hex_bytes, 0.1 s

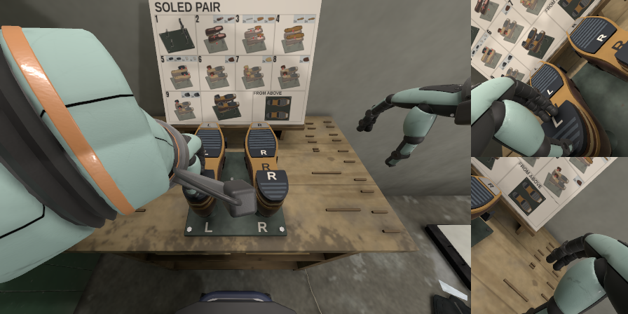R 242 188 193, 0 100 0, 0 0 100, 68, tips 12 -1 105, 18 80 106, 3 79 106. L -65 224 141, -1 100 -1, 3 -1 -100, 33, tips 13 -17 105, 18 -62 105, 4 -63 106. Base. Head 0 33. Camera 419, 0 76 64, 100 0 0

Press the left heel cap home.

80080080080080080027C8008008008008008008008008008008008008008008009D98067C17F380081B7F9800800800800800800800800
